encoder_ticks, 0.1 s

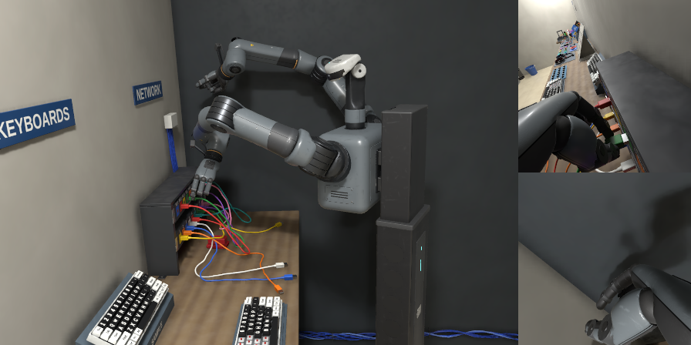R joints 138 42 -107 62 -93 73 -29, 704 -31 559, 84 35 -42, 26 -93 -27, 9, tips 26 28 124, 25 64 125, 6 44 75, -13 40 67. L joints 115 57 -115 91 -84 102 -8, 540 242 206, 29 17 -94, 52 -86 0, 0, tips 22 -35 124, 25 -60 124, 6 -43 75, -13 -40 67. Torso joints 606. Base. Camera -501 1408 674, 54 -81 -25, -84 -54 -5
3620,2523,834,2749,994,2881,1719,9,26,28,124,25,64,125,6,44,75,-13,40,67,3356,2700,739,3081,1089,3208,1954,0,22,-35,124,25,-60,124,6,-43,75,-13,-40,67,606,0,0,2048

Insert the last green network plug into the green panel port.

3619,2522,834,2748,994,2881,1719,10,25,28,124,25,64,125,6,44,75,-13,41,67,3360,2695,736,3092,1071,3201,1983,0,25,-54,117,23,-44,118,6,-43,75,-13,-40,67,606,0,0,2048
